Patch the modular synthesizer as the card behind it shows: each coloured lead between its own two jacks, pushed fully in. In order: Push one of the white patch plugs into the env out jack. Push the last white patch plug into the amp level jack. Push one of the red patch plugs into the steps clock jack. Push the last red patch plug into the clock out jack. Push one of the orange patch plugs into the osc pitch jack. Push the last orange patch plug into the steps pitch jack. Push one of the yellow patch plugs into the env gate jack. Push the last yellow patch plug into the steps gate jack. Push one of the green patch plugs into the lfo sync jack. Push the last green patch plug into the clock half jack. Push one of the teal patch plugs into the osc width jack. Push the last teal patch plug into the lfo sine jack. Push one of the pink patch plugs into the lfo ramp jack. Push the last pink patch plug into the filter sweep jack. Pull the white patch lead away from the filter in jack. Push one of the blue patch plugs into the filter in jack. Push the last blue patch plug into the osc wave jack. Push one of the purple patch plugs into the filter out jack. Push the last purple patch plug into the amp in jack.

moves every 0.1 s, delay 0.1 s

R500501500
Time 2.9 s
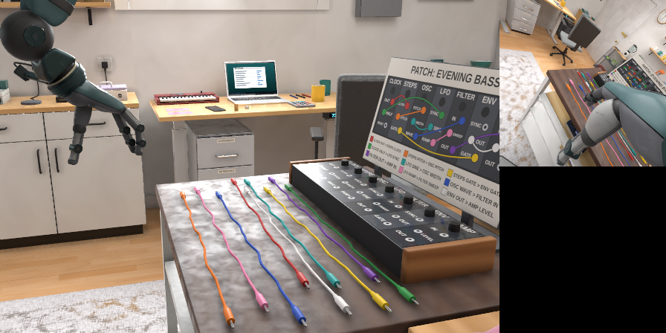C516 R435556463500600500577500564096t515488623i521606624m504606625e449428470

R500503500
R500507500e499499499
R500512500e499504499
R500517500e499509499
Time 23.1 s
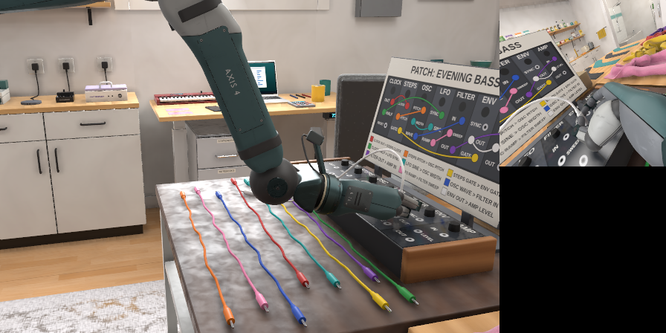C516 R565575445565537566571500430000t519537606i519556608m506545562e468482425

hold
hold
hold
hold
R497505498
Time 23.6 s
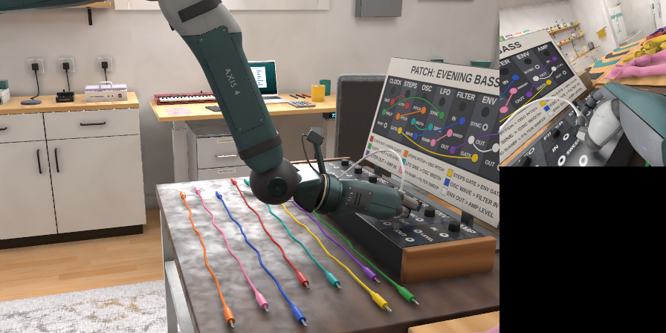C516 R565575445565537566571500430000t519537606i519556608m506545562e468482425

R497507498
hold
R498505499
hold
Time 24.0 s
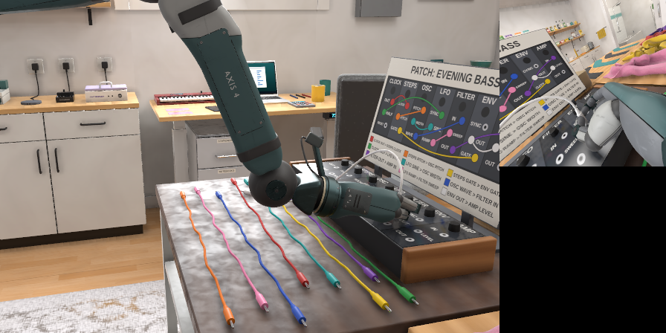C516 R564576445565537566571500430000t519537606i519556608m506545562e468483425

hold
hold
hold
hold
R498506499t501519488i504480484
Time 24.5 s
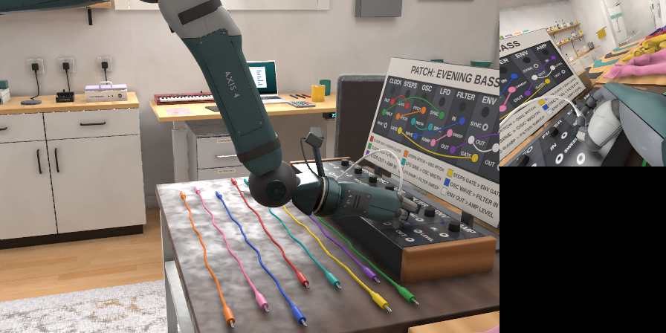C516 R564576445565537566571500430000t519537606i519556608m506545562e468483425

R498508499
R498510499
R498512500
R498514500
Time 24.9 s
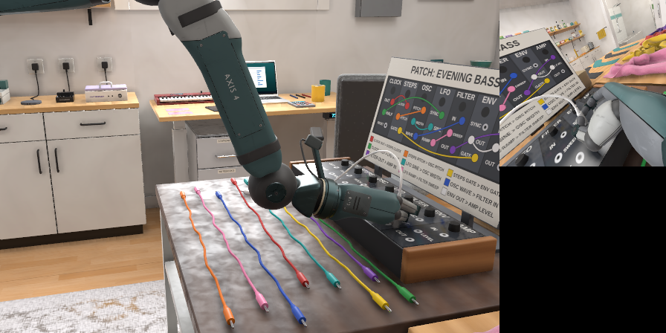C516 R564576445566537566571500430000t520537606i519556608m506545562e468484425

R498515500
R499514500
R498515500t500520487i504480486
R498516500
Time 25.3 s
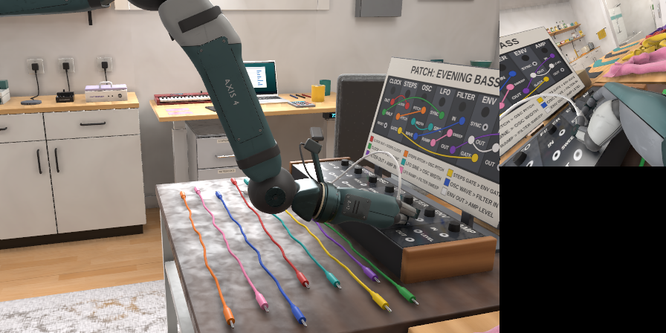C516 R564578445566536566571499430000t521537606i519556608m506545562e469486425

R498516500500500502500
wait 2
R499508500t500510494i502489493
R500501500t499500500i500499500
R500500500t500498500i500502500
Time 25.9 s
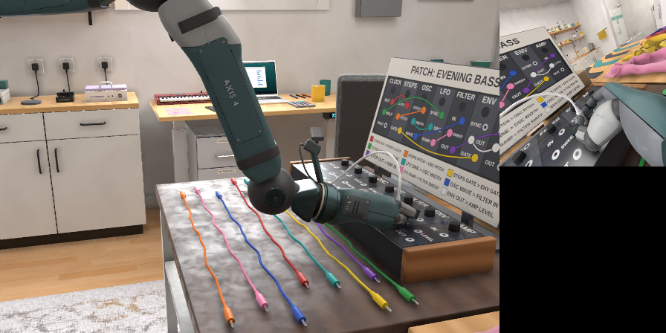C516 R564578445565537566571499430000t521537605i519556608m506545562e469486425

R500500501t500496501i500504500
hold
R501500501
R501498500t500500499i500501500
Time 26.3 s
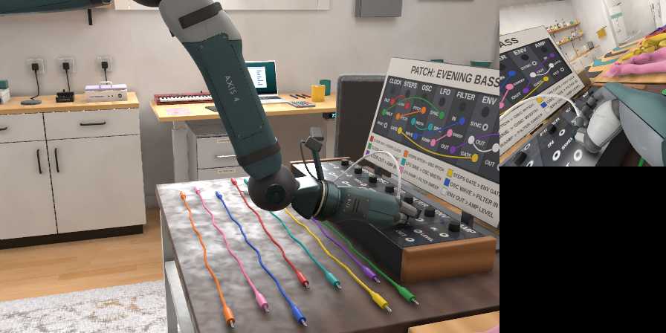C516 R564578445565538566571500430004t521533606i519559608m506545562e468484425

R500496500t500501500i500502500m500500501
Rt499500500m500499505
Rt498500500m500498507
Rt497499500m500499508
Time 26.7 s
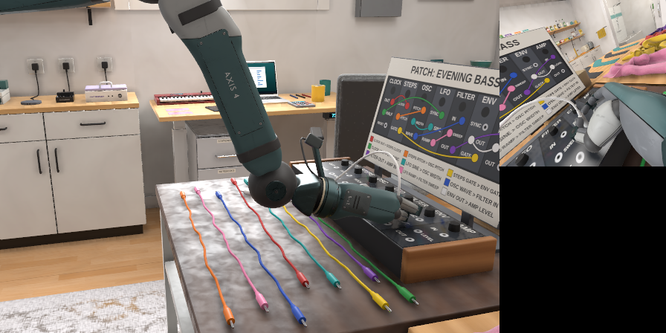C516 R564576445565538566571500430004t521533606i519561608m506545564e468483425

Ri499500499m500500506
R500500500m500500505
R499494499m500500503
R497486497499500500500t500498500i500502500
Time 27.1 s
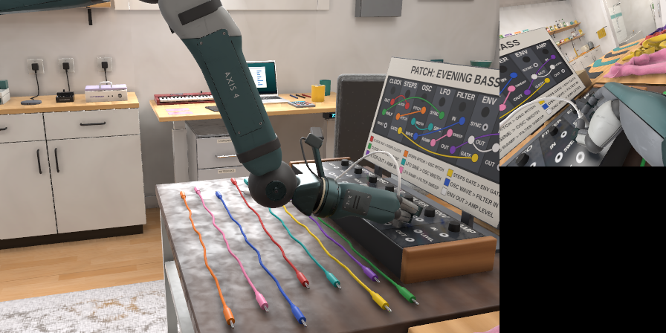C516 R564576445565537566571500430005t518533606i518562608m506543572e468483425

R492478492497500501500
R487474487494500502500
R482475483489499504500
R478478482486498505500
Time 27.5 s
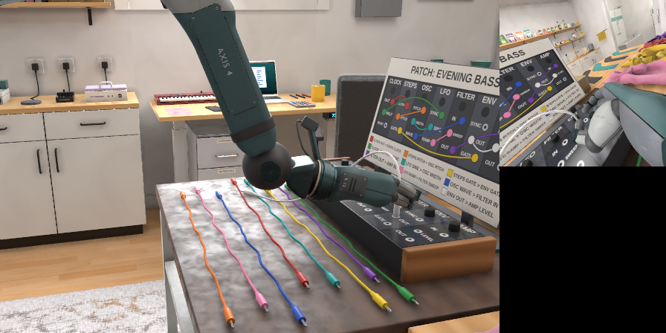C516 R561568442565541564571498429007t518531606i518563608m506543574e466473424

R476484491484495506500
R477489502484493507500
R479493512484491507500
R480495517485490506500
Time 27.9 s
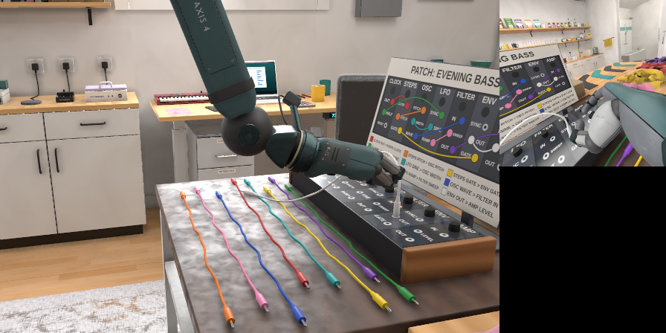C516 R551561437557559557575489435007t518531606i518564608m506543574e459458421

R481497521485489506500
R482498524486488506500
R483498526486487505500
R483498527486487505500
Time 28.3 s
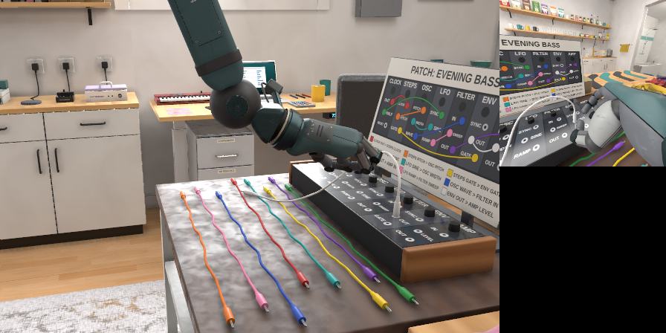C516 R543559444543575550586483451007t518531606i518564608m506543574e454450425

R484499527487486505500
R484500528487486505500
R484500529488486504500
R484500529488486504500
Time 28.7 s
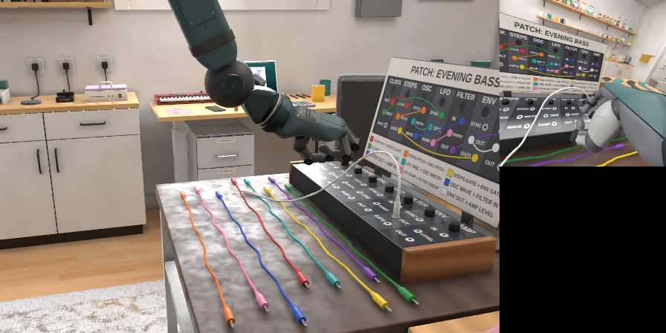C516 R535559455529586541594482472007t518531606i518564608m506543574e449446429

R484500529488485503500
R484501530488485503500
R484502530489485503500
R485502530489485503500
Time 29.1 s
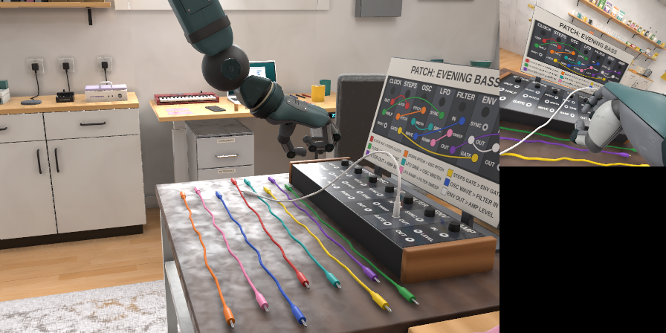C516 R528559466517594530598483496007t518531606i518564608m506543574e446443434

R484503529489484503500
R483504529489484502500
R483505530490484502500
R484506531490484502500
